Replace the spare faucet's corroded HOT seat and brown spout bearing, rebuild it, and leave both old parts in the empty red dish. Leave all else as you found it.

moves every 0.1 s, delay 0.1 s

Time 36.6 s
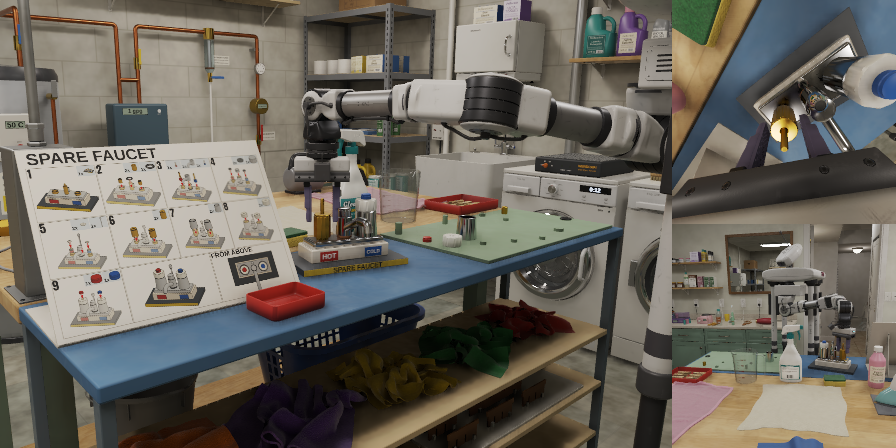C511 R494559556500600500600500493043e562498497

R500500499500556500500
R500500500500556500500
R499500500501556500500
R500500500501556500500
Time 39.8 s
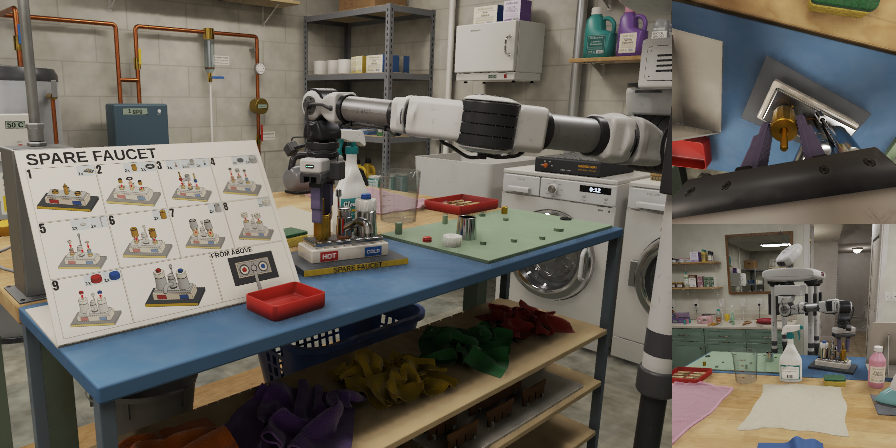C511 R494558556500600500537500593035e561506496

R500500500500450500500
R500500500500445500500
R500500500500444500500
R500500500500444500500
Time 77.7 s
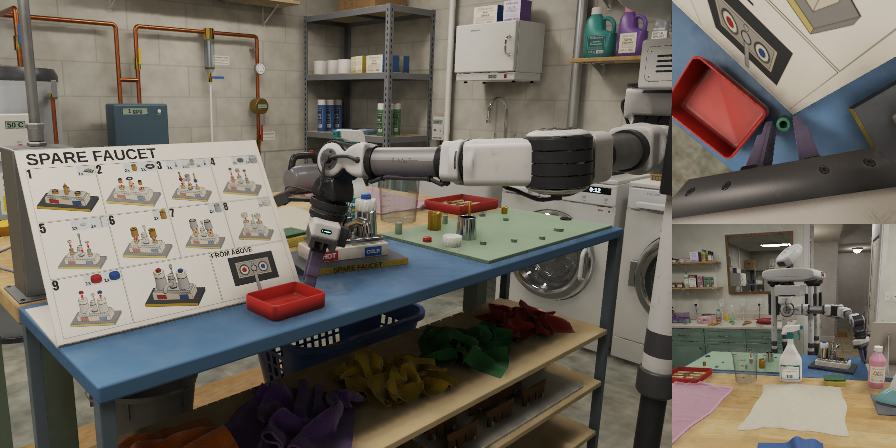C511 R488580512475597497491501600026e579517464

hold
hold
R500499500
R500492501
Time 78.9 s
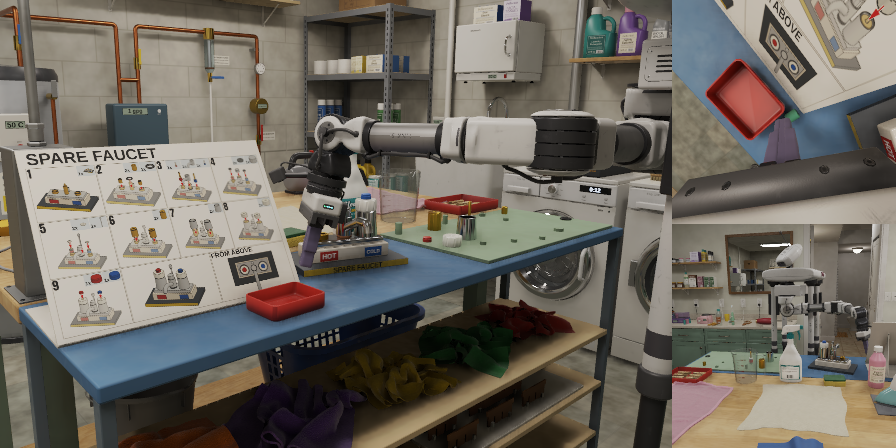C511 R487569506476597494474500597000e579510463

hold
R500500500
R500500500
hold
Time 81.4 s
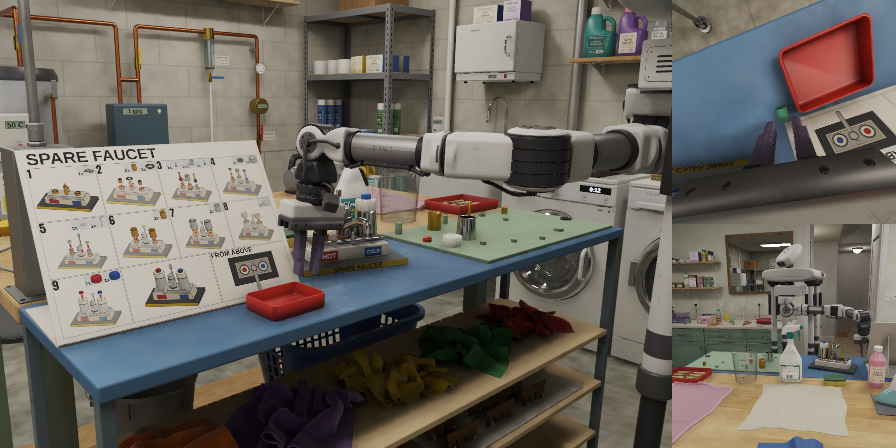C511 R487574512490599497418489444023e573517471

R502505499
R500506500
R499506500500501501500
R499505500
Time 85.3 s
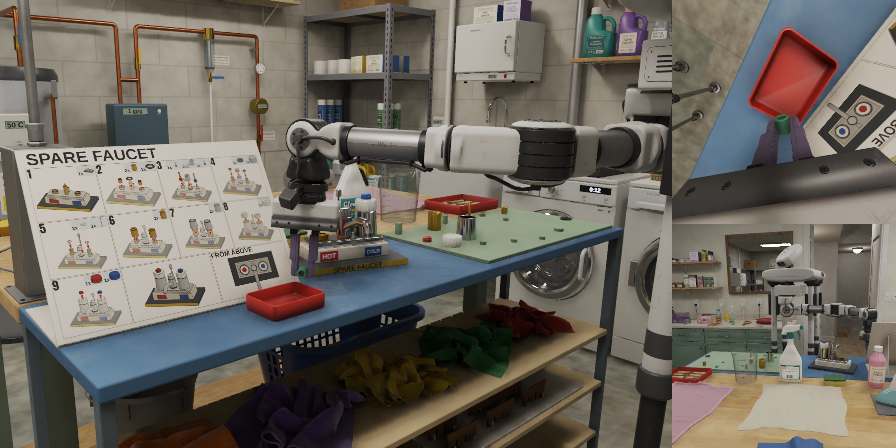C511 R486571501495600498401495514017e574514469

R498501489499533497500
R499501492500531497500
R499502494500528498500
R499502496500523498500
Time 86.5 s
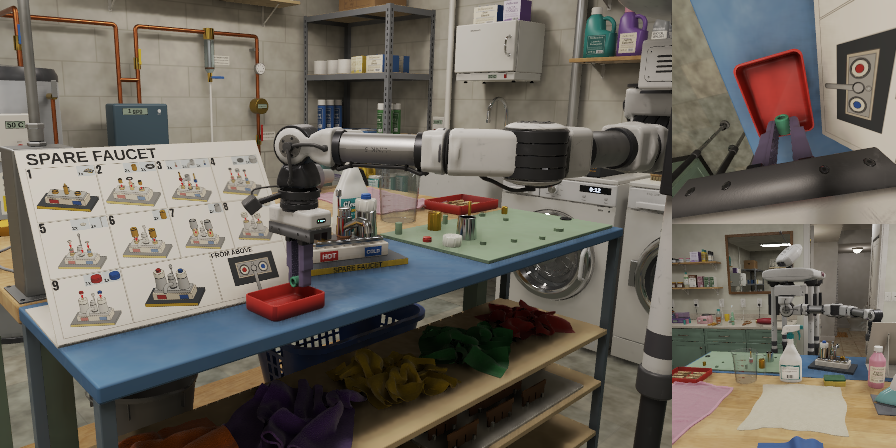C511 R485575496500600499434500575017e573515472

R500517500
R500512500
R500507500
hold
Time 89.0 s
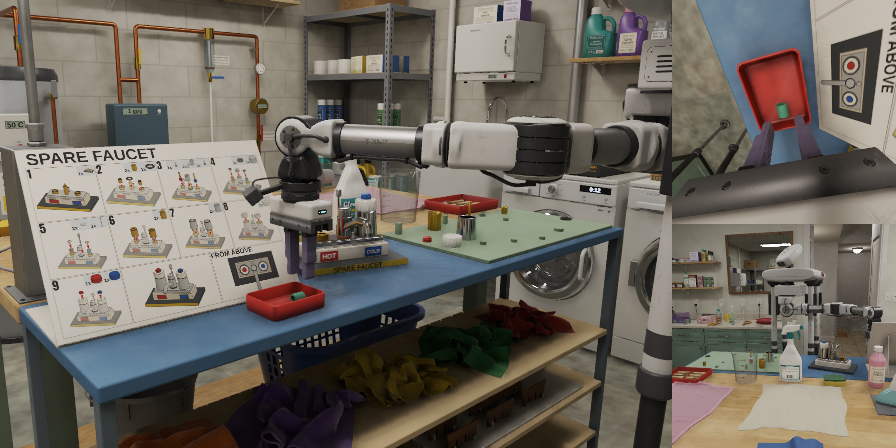C511 R486568497500600499434500575030e573513471

R526478535500502500500
R529481539
R530483542500502499500
R530483542
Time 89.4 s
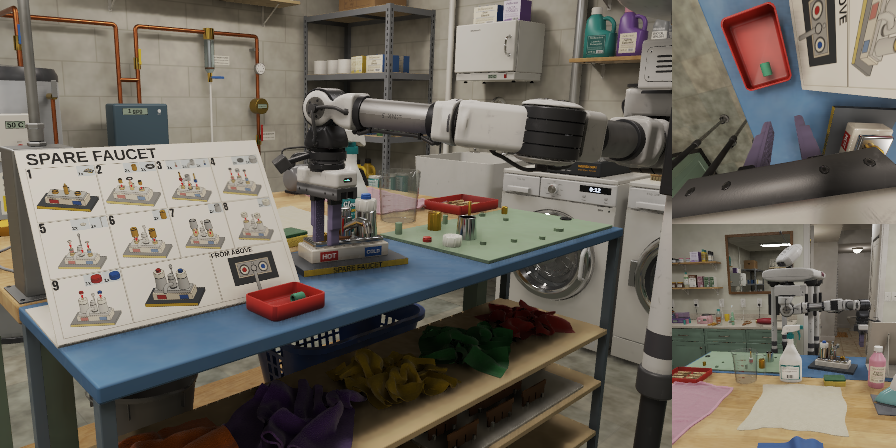C511 R498558513499600499436500576030e576507467

R531483542501502500500
R531484542501502500500
R531489542
R531495543500502499500
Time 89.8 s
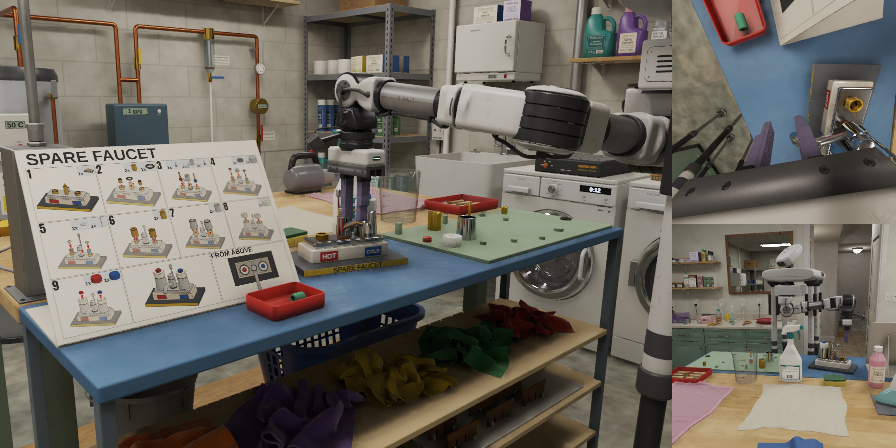C511 R511551531499600500438500578030e577503468

R531500544
R532503544500502500500
R532504544500502500500
R531504543501502499500
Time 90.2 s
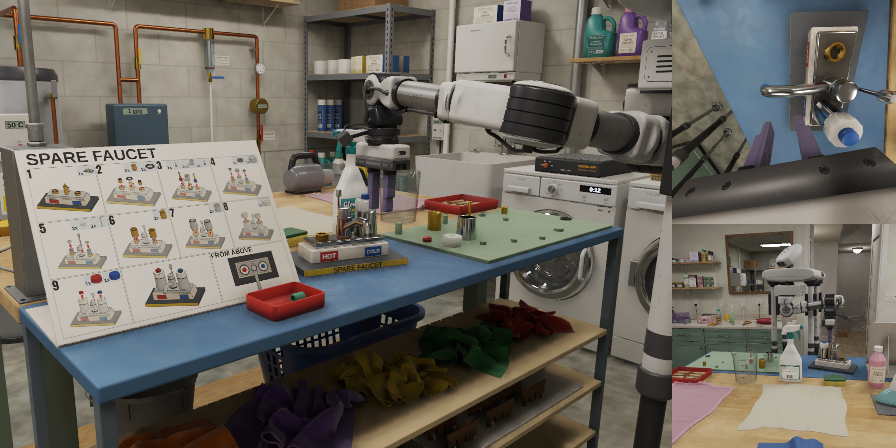C511 R525551550499600499440500580030e573501473

R531505543501502499500e487504521
R532505544500502500500
R532504544500502500500
R531504543500502500500
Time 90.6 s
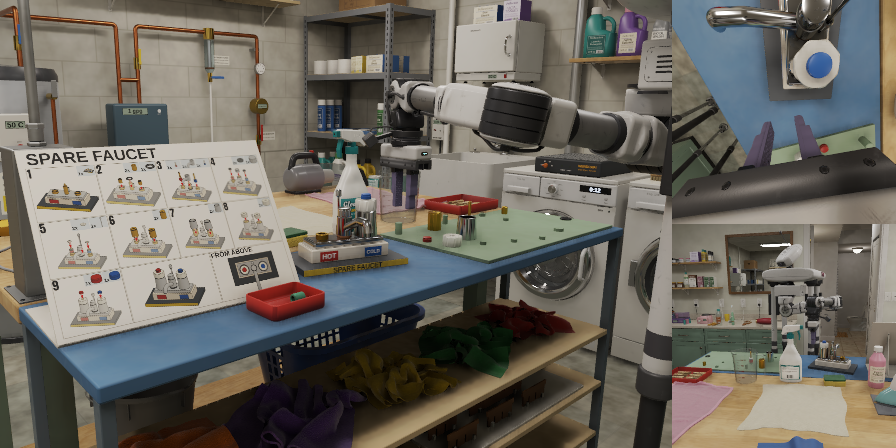C511 R539553570499600499442500582030e568501482

R531504543501502500500
R532504544501502500500
R532504544500502500500
R531504544500502500500
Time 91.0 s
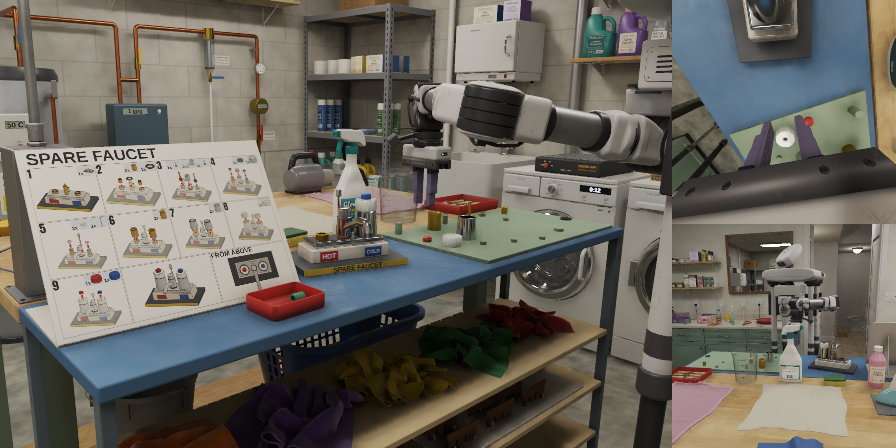C511 R553555589499600500445500583030e562500496

R531504543
R531504543501502499500
R531504543
R532504544500502500500
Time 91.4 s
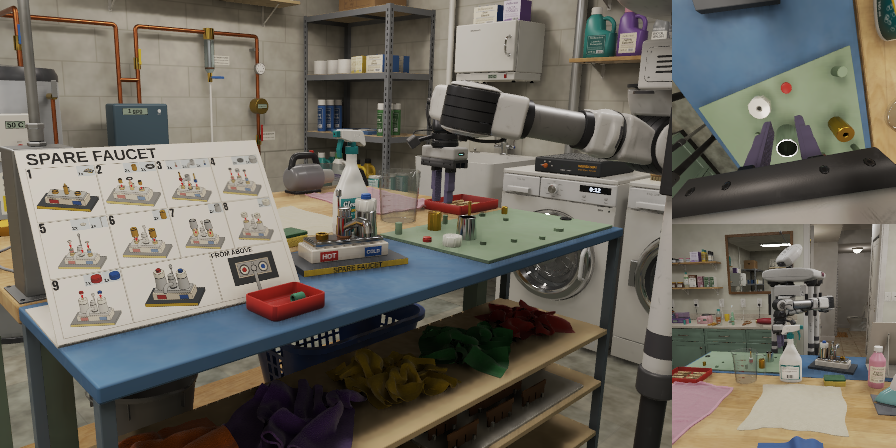C511 R566557608500600500447500585030e558500515

R532504544500502500500
R532504544501502500500
R531504544501502500500
R531504544500502500500
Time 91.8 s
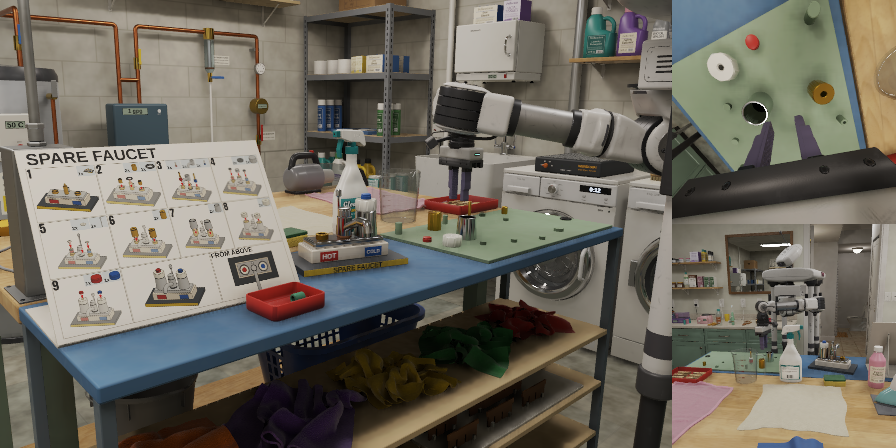C511 R580558627500600500449500586030e559500536

R531504543500502500500
R531505543501502500500
R531506543501502500500
R531507544501502500500
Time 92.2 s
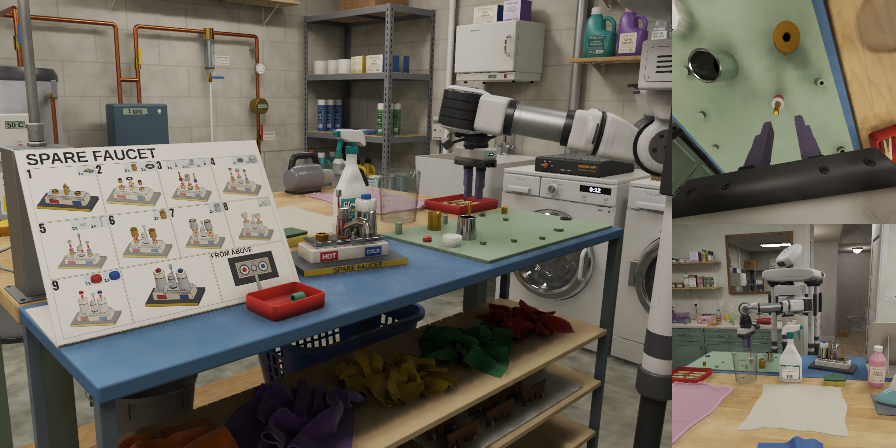C511 R594560646500600500452500588030e565501557

R532508544501502500500
R532508544501502500500
R531507543500502501500
R531507543500502501500
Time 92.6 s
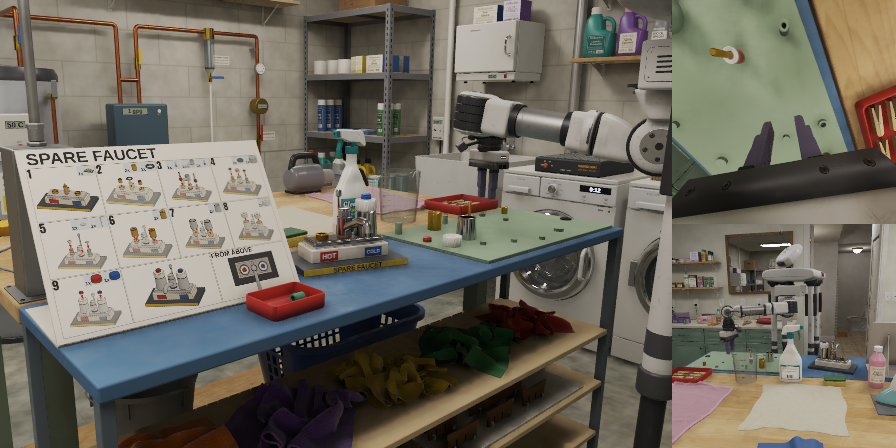C511 R608564665500600500454500589030e576503577

R531508544501502500500
R531508544
R529509541501502500500
R526510537
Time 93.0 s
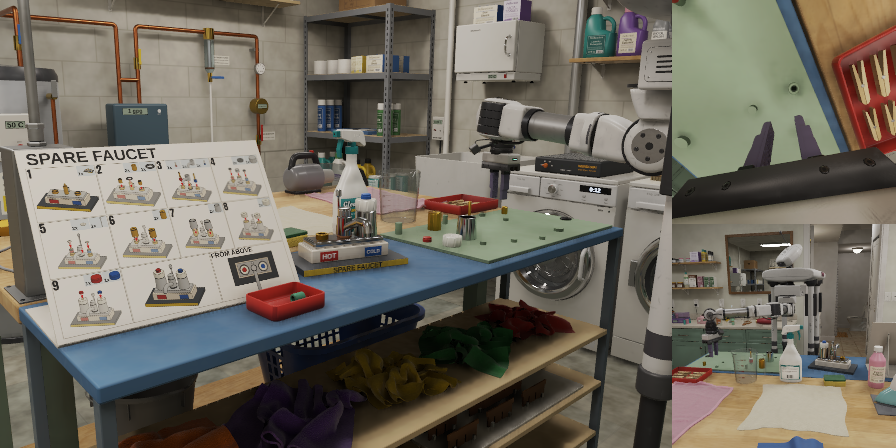C511 R622567684500600499456501590030e593507595

R518511526501501500500
R509510514
R502506505
hold
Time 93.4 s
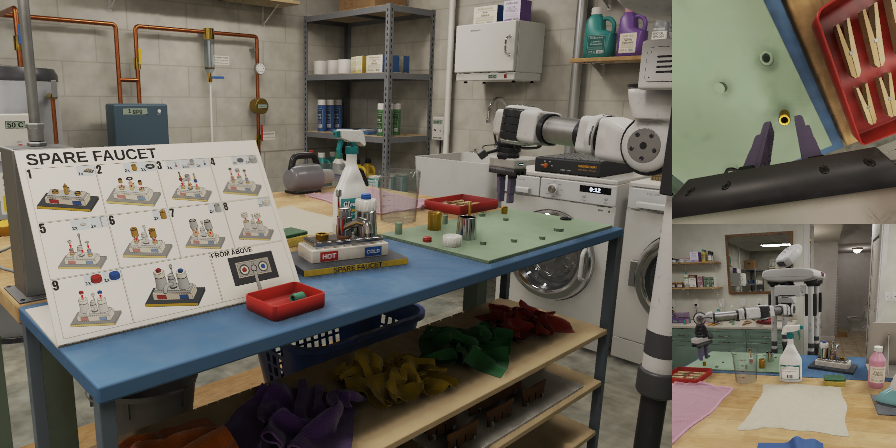C511 R629572693500600500458500591030e609510605

hold
R500505500
R500510500
R500513500
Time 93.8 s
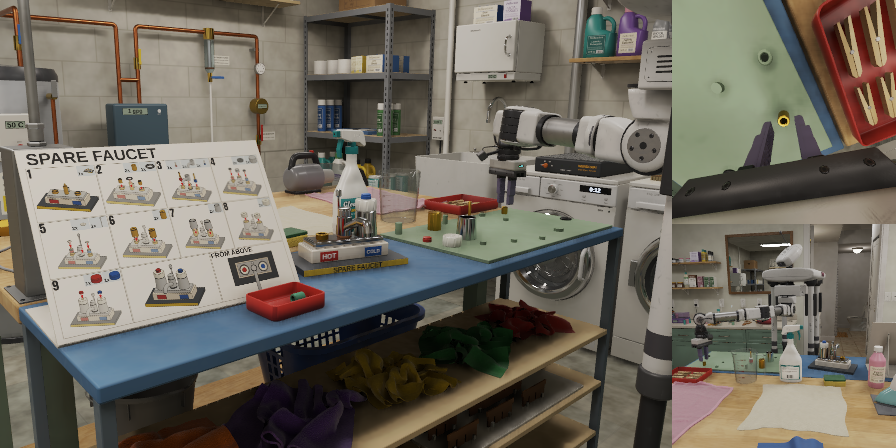C511 R629573693500600500458500591030e609511605

R500511500
R500507500
hold
hold
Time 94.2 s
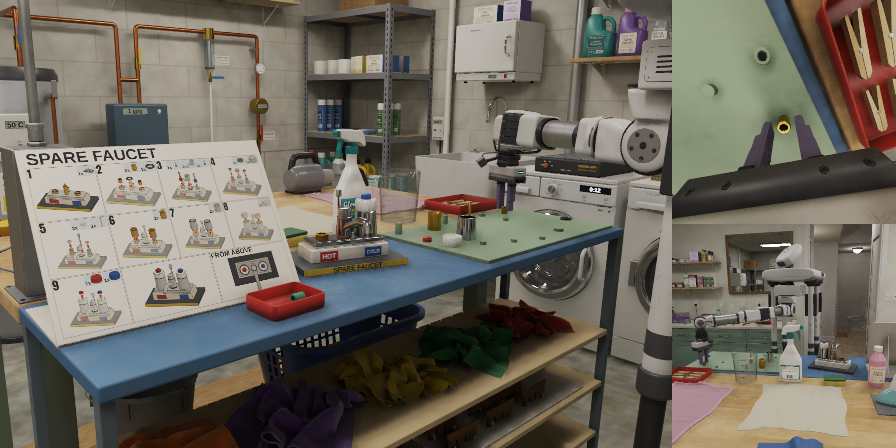C511 R629577693500600500458500591030e609513605

hold
R500500500500500500470
hold
hold
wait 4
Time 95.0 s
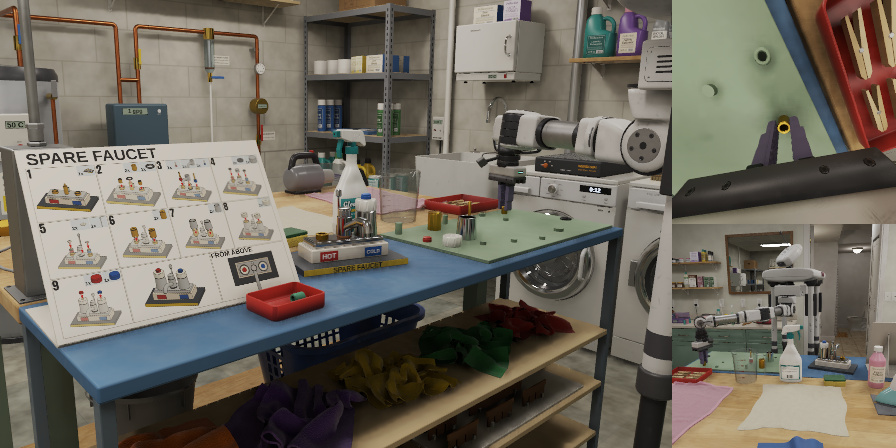C511 R629577693500600500458500591017e609513605

hold
R500496500
R500489499
R494483494
R485480485
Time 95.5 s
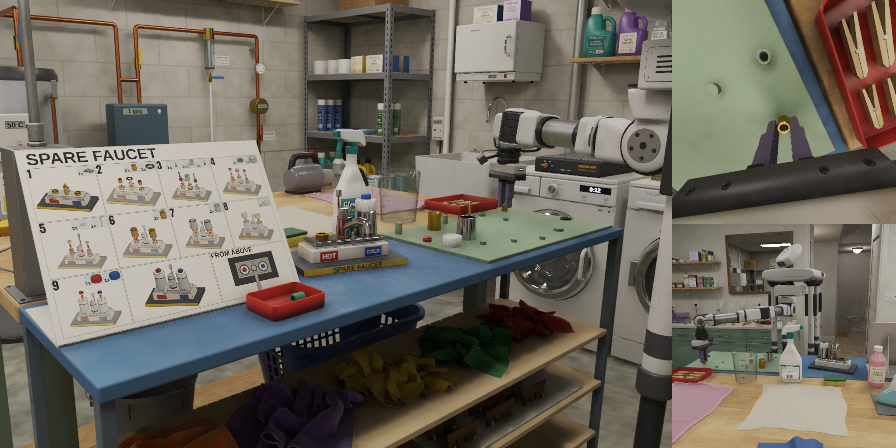C511 R629574693500600500458500591017e608512605

R474480475
R467485466
R463488462
R462490461e458494463
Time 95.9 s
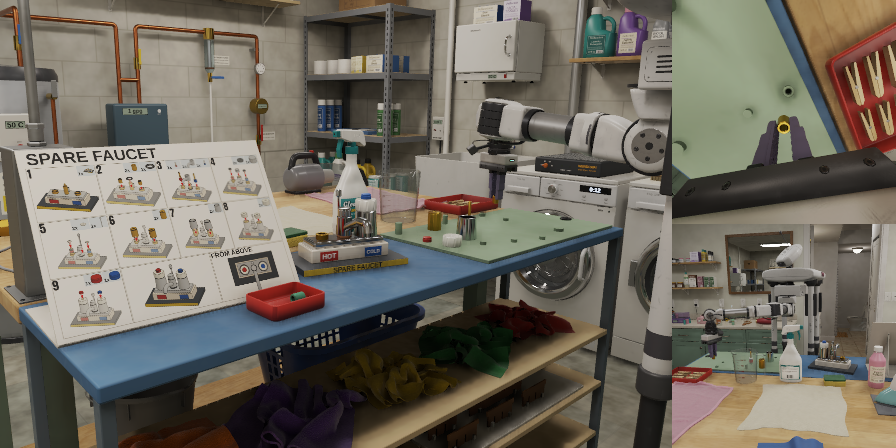C511 R617567681500600501458499591017e594507595

R462490461e463495464
R462489461e466494461
R462489461e470493461
R462490461e473494460
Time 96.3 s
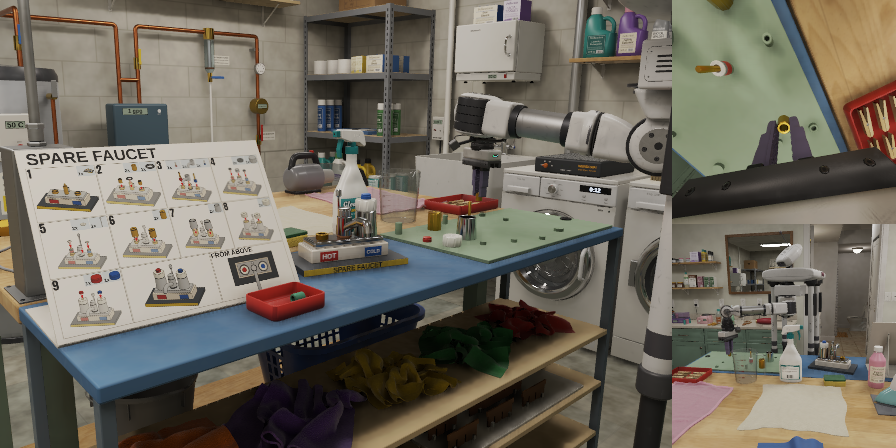C511 R600562664500600501458499591017e577504579

R462490461e476495459
R462490461
R462489462
R463489462
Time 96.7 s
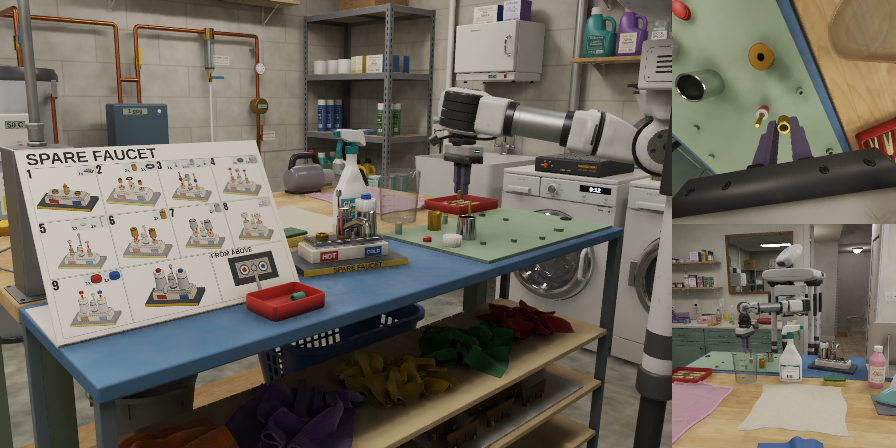C511 R583558647500600501458499591017e566502560

R463490462
R462490462
R462489462
R463490462
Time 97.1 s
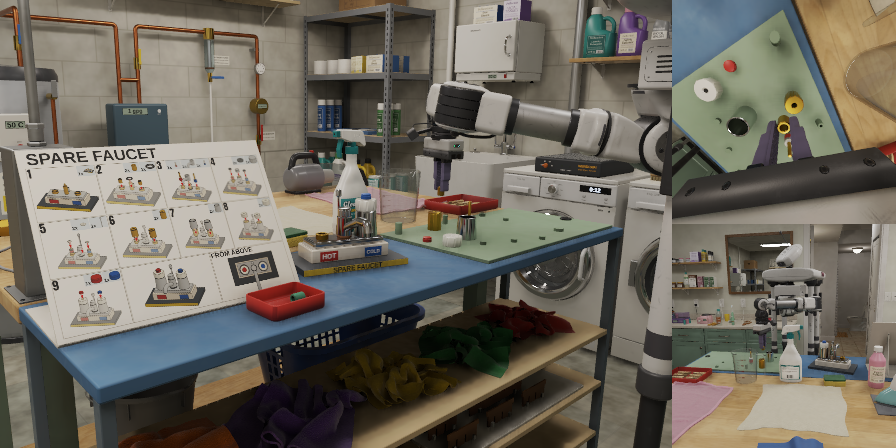C511 R567553631500600501458499591017e560499542

R462490462
R462489462
R462489461
R463490462
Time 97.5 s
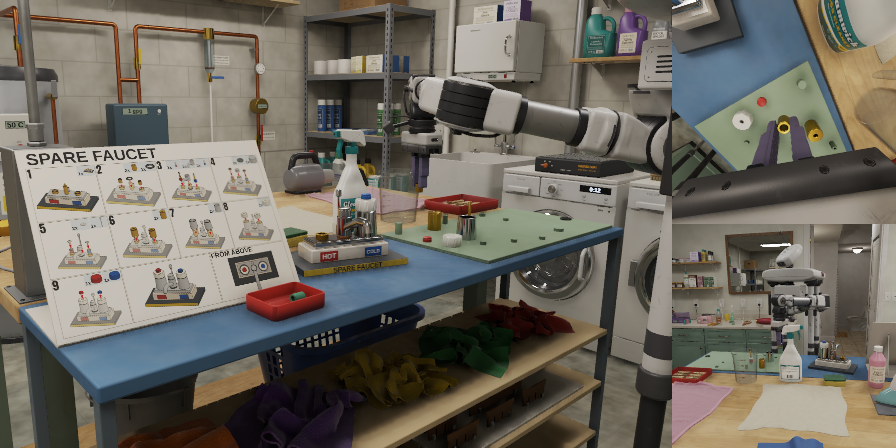C511 R550548614500600501458500591017e558498525

R462490462
R462490462
R463490462
R463489462
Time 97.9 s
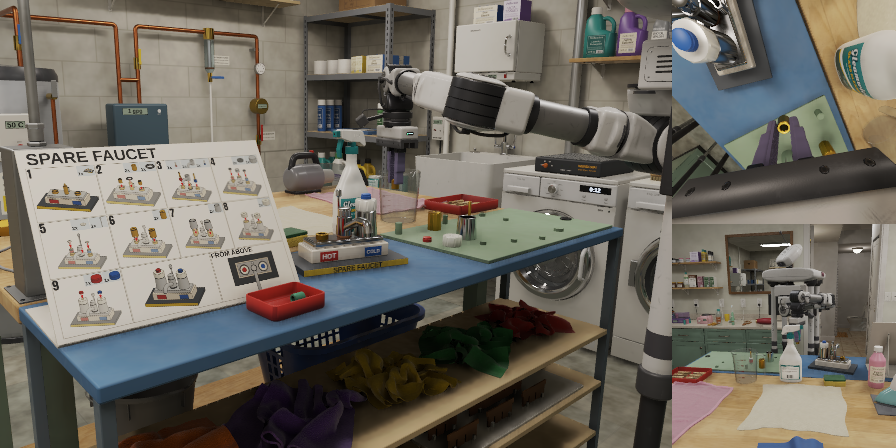C511 R534544597500600501458500591017e559497511

R462489462
R462489462
R462490462
R462490462
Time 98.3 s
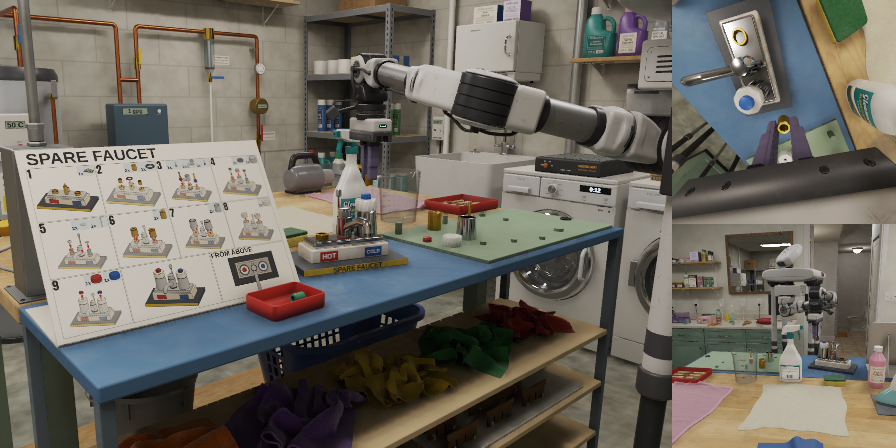C511 R517539580500600501458500591017e561496503

R463491463
R464494464
R469508469
R477528477
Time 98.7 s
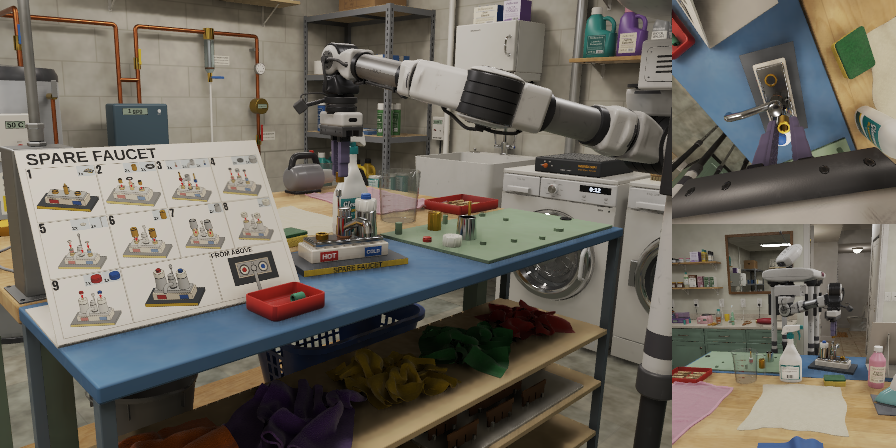C511 R501536564500600501458500591017e562495499

R484542484
R488547489
R492540492
R496528495
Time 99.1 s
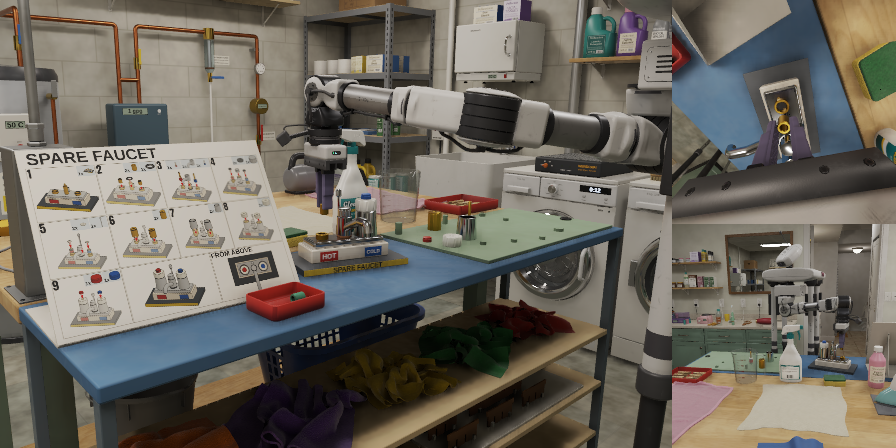C511 R494554557500600500458500591017e562503497

R498515498
R500506500
hold
hold
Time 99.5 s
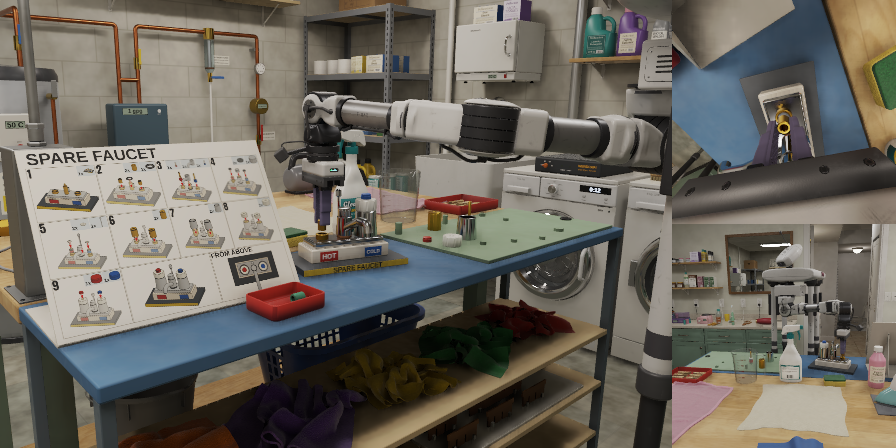C511 R494560556500600500458500591017e561507496

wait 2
R499501501
R499502501
R500504500
R500505500
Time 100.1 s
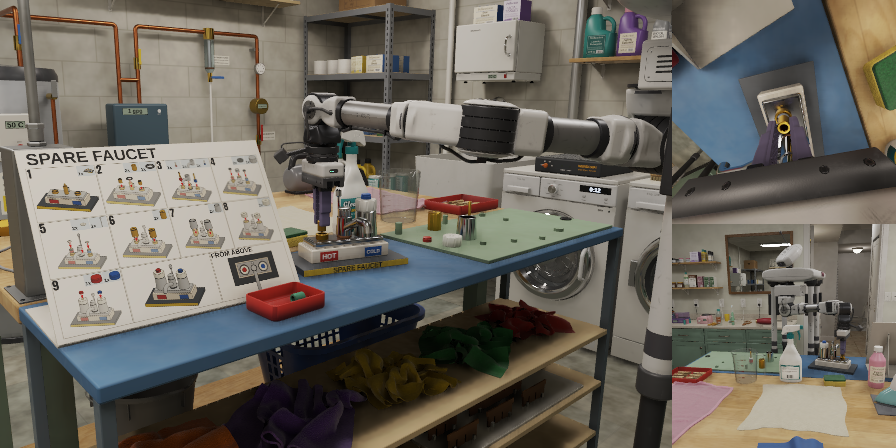C511 R494561557500600500458500591017e561507496

R500506500
R500506500
R500505500
R500506500
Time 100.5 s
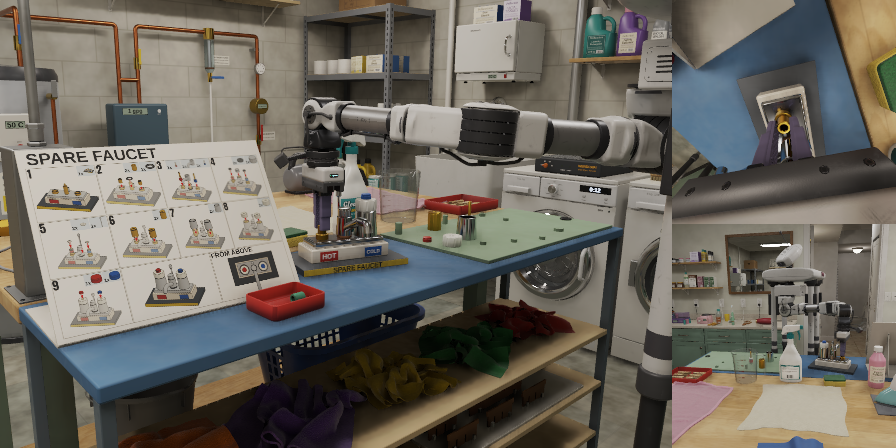C511 R494563557500600500458500591017e561508496

R500506500
R500504500
R500502500
hold
hold
